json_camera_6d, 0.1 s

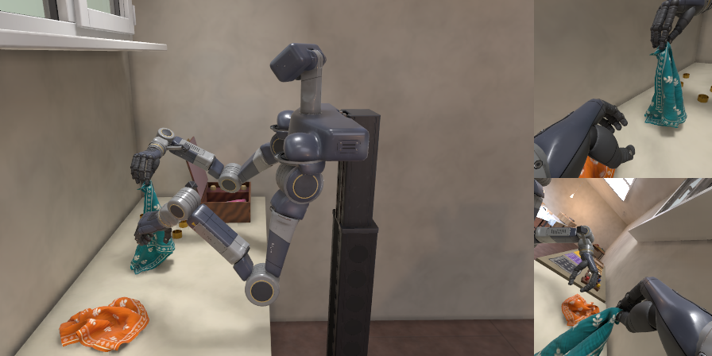R -414 12 1399, -12 94 -31, -8 -32 -95, 0, tips 14 43 124, 22 50 126, 6 45 123, -13 47 122, -28 49 109. L -331 180 1241, -5 72 69, 96 23 -17, 36, tips 15 -21 124, 21 -72 125, 4 -72 126, -13 -73 122, -28 -75 109. Base. Camera 1542, 0 -96 -29
{"right": {"position": [-0.414, 0.012, 1.399], "rotation": [0.989, 0.092, -0.113, -0.078, -0.317, -0.945], "gripper": 0.000, "thumb": [0.014, 0.043, 0.124], "index": [0.022, 0.050, 0.126], "middle": [0.006, 0.045, 0.123], "ring": [-0.013, 0.047, 0.122], "little": [-0.028, 0.049, 0.109]}, "left": {"position": [-0.331, 0.180, 1.241], "rotation": [0.286, -0.650, 0.704, 0.957, 0.234, -0.173], "gripper": 0.036, "thumb": [0.015, -0.021, 0.124], "index": [0.021, -0.072, 0.125], "middle": [0.004, -0.072, 0.126], "ring": [-0.013, -0.073, 0.122], "little": [-0.028, -0.075, 0.109]}, "base": [0.000, 0.000, 0.000]}

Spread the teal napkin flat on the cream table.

{"right": {"position": [-0.397, -0.021, 1.393], "rotation": [0.995, 0.061, -0.079, -0.052, -0.360, -0.932], "gripper": 0.000, "thumb": [0.020, 0.081, 0.102], "index": [0.018, 0.026, 0.112], "middle": [0.005, 0.037, 0.119], "ring": [-0.013, 0.046, 0.122], "little": [-0.028, 0.049, 0.109]}, "left": {"position": [-0.331, 0.180, 1.240], "rotation": [0.288, -0.648, 0.705, 0.956, 0.235, -0.175], "gripper": 0.036, "thumb": [0.015, -0.021, 0.124], "index": [0.021, -0.072, 0.125], "middle": [0.004, -0.072, 0.126], "ring": [-0.013, -0.073, 0.122], "little": [-0.028, -0.075, 0.109]}, "base": [0.000, 0.000, 0.000]}
